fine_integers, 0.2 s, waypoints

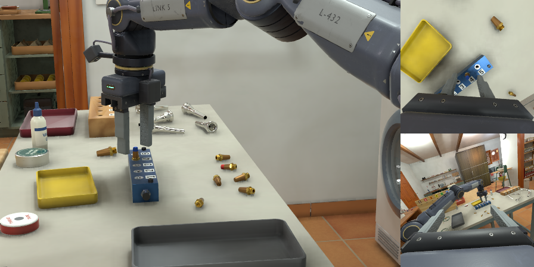R 338 -66 341, 31 95 -7, 92 -32 -22, 110. L 653 466 61, 5 2 -100, 65 -76 2, 47. Camera -445 599 353, 95 -21 -25, -22 -97 -2
33823,-6592,34076,-15654,-8920,-12417,11000,65343,46581,6052,-29428,-10831,-941,4670

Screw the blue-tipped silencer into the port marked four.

33827,-6605,34071,-15643,-8926,-12426,11000,64928,46394,8608,-28447,-13259,-2556,5060
